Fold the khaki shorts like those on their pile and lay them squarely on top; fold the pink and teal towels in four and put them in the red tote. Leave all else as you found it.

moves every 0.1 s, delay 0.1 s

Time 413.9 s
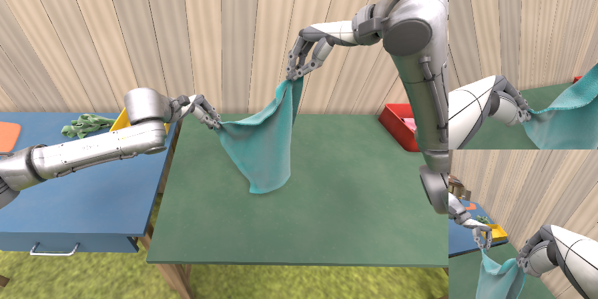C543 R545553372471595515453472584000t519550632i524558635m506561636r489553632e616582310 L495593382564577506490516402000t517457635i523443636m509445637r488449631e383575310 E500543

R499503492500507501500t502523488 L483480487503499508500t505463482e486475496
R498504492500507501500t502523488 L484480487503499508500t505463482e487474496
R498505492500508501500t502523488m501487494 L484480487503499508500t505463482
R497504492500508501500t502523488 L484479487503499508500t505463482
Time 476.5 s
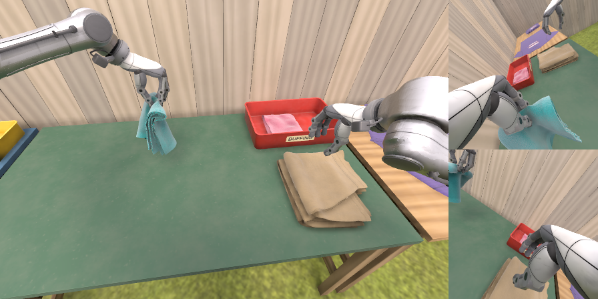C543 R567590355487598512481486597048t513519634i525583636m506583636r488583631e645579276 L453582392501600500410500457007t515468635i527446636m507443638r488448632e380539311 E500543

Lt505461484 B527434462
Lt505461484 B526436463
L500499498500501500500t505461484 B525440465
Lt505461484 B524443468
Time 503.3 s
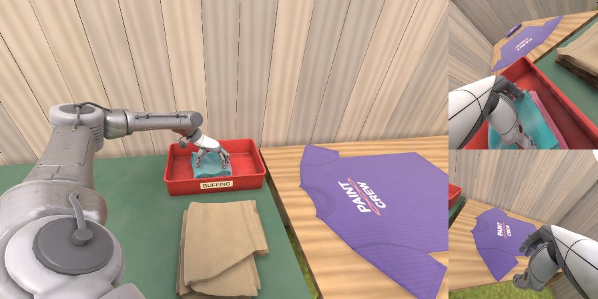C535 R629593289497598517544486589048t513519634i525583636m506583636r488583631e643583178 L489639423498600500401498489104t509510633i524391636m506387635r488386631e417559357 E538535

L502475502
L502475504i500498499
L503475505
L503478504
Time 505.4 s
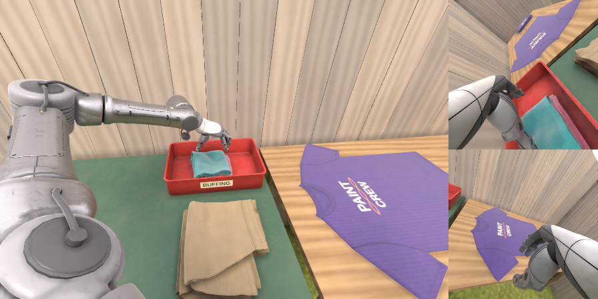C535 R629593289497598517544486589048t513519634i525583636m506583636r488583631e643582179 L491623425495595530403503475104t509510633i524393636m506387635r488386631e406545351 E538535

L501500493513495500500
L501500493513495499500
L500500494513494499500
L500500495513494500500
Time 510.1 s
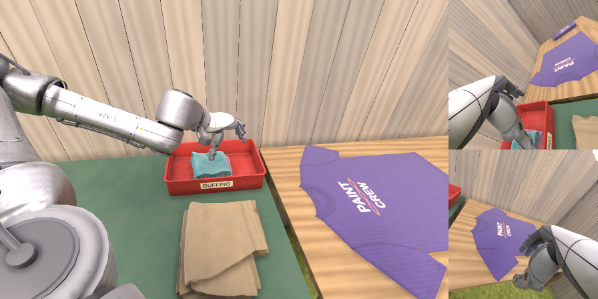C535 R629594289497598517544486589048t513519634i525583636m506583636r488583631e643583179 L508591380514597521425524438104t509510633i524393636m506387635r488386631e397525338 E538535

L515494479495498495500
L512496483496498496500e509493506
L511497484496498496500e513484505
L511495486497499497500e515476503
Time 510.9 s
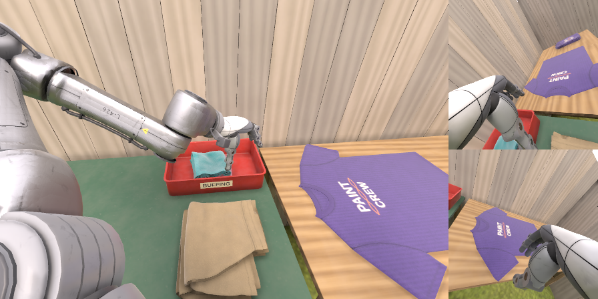C535 R629593289497598517544486589048t513519634i525583636m506583636r488583631e643583179 L517588369521597513430525433104t509510633i524393636m506387635r488386631e404517341 E538535

hold
hold
hold
hold
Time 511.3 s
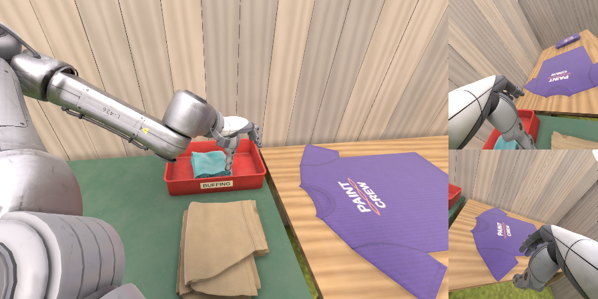C535 R629593289497598517544486589048t513519634i525583636m506583636r488583631e643583179 L517588369521597513430525433104t509510633i524393636m506387635r488386631e404517341 E538535

hold
hold
hold
hold
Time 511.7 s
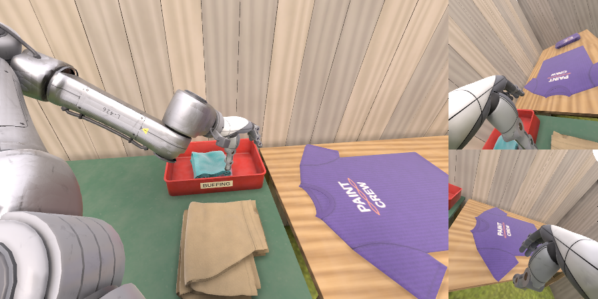C535 R629593289497598517544486589048t513519634i525583636m506583636r488583631e643583179 L517588369521597513430524433104t509510633i524393636m506387635r488386631e404517341 E538535

done
